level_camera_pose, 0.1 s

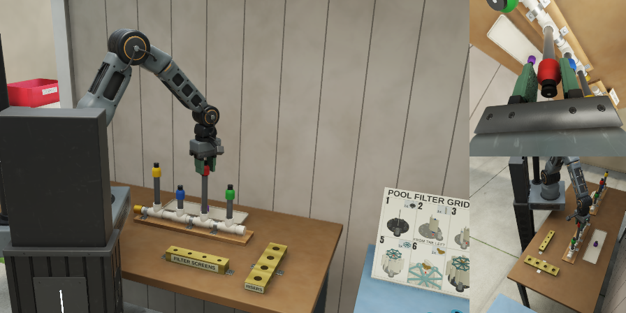R -85 534 1474, 0 100 0, -76 0 -65, 35. Base. Camera 774, 1 31 95, 100 -3 0
R479634618500600500424500435035 B500500500

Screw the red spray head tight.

R479634618500600500424500436027
